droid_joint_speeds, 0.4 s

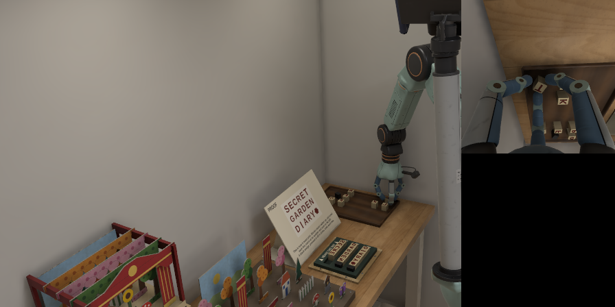R joints 8 39 106 3 28 -98, 465 -71 28, 0 0 -100, 5 100 1, 27, tips 0 -20 146, 20 11 147, -20 11 147. Torso joints 287. Base. Camera -822 1017 943, 86 -33 -39, -40 -91 -10

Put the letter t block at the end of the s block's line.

[-0.01, -0.11, 0.00, -0.04, 0.12, 0.25, 0.81, 0.000, -0.004, 0.003, 0.000, 0.000, 0.000, 0.000, 0.000, 0.000, 0.000, 0.000, 0.000, 0.000]
